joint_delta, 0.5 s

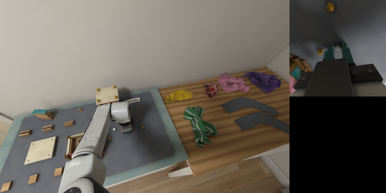R joints -67 65 108 69 -71 -66 79, 776 210 30, 0 0 -100, -100 0 0, 25. Torso joints 597. Base. Camera 514 176 680, 58 -15 -80, -26 -97 0

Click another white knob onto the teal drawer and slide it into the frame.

R501498500500502501498475
